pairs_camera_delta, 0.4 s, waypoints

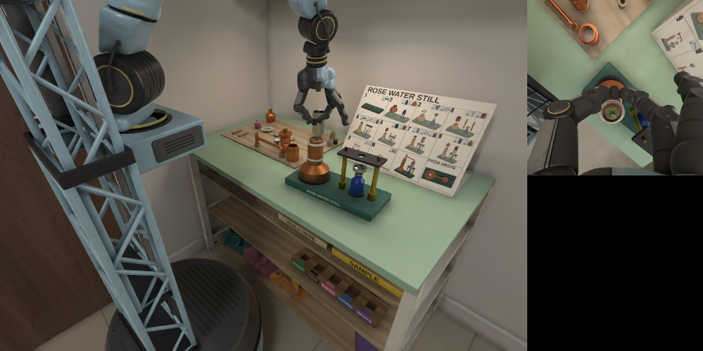R 172 -194 906, 10 75 66, 99 -5 -10, 12, tips 0 -20 175, 30 95 176, 0 16 177, -30 95 177. Base. Camera 1285, -5 -85 -52

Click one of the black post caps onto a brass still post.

position x=+56 y=+48 z=-101 rotation rx=-0.1 ry=+0.0 rz=+0.1 grip=-12 thumb thumb_x=+0 thumb_y=+11 thumb_z=-4 index index_x=+0 index_y=+0 index_z=+0 middle middle_x=+0 middle_y=-15 middle_z=-6 ring ring_x=+0 ring_y=+0 ring_z=+0
